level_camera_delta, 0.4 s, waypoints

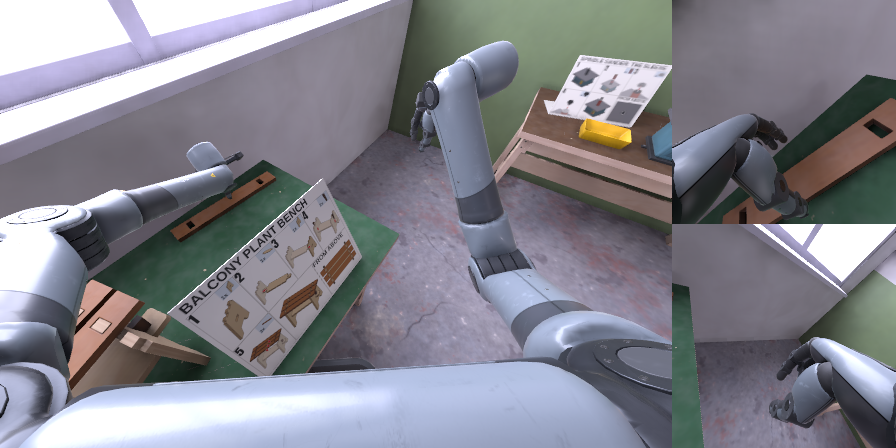R 219 344 519, 0 100 1, -5 -1 100, 16, tips 16 24 124, 25 69 125, 6 44 75, -13 40 67. L -415 578 579, 0 100 0, 74 0 -67, 82, tips 17 3 124, 28 -96 125, 6 -96 125, -17 -96 121. Base. Camera 1443, 0 81 59, 100 0 0

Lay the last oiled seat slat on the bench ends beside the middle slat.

R500500500500500500499t500500500i500501500m500500500r500500500 L502520501500500500497t500496500i500502500m500501500r500505500 B500500500
